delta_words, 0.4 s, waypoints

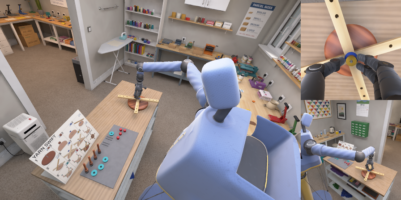R -7 980 1190, 1 100 0, -41 0 -91, 32, tips 0 -28 176, 15 26 178, -15 27 179. Base. Camera 1093, 8 65 76, 99 -13 0

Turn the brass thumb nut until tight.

R left 1 near 1 ccw 45 close 1t500500500i500500500m500500500 B500500500
